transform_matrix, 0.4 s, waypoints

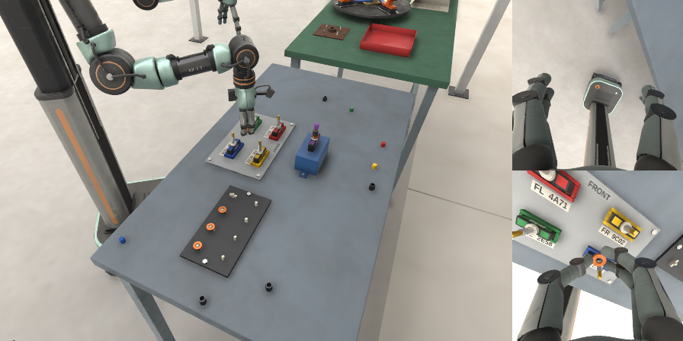R 463 -326 914, 0 -1 -100, -5 -100 1, 12, tips 0 -15 145, 12 13 146, -12 16 146. L 509 258 994, 0 0 -100, 31 -95 0, 126, tips 0 75 145, 12 -74 147, -12 -74 147. Base. Camera 330 -1105 1512, 15 70 -70, 98 -21 0
right matrix: 0.999 -0.050 0.002 0.463 -0.050 -0.999 -0.010 -0.326 0.002 0.010 -1.000 0.914; gripper: 0.012; thumb: 0.000 -0.015 0.145; index: 0.012 0.013 0.146; middle: -0.012 0.016 0.146
left matrix: 0.949 0.314 0.003 0.509 0.314 -0.949 0.001 0.258 0.004 0.000 -1.000 0.994; gripper: 0.126; thumb: 0.000 0.075 0.145; index: 0.012 -0.074 0.147; middle: -0.012 -0.074 0.147
base: 0.000 0.000 0.000

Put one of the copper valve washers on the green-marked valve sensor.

right matrix: 0.982 0.189 0.001 0.501 0.189 -0.982 -0.018 -0.226 -0.002 0.018 -1.000 0.929; gripper: 0.000; thumb: 0.000 -0.011 0.144; index: 0.012 0.011 0.146; middle: -0.012 0.010 0.144
left matrix: 0.949 0.314 0.003 0.509 0.314 -0.949 0.000 0.259 0.003 0.001 -1.000 0.994
base: 0.000 0.000 0.001
